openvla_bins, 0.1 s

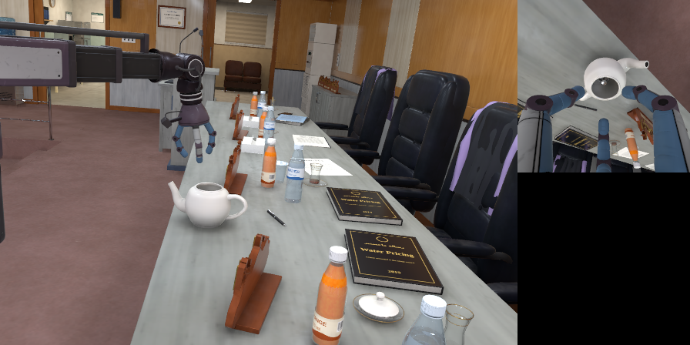R -176 -56 1309, 5 92 40, -24 -38 89, 62, tips 0 -40 147, 34 19 147, -34 19 147. Camera 547, 9 -96 -27

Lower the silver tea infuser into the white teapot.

126 128 125 132 129 126 133 128 128 128 128 128 128 128 128 128
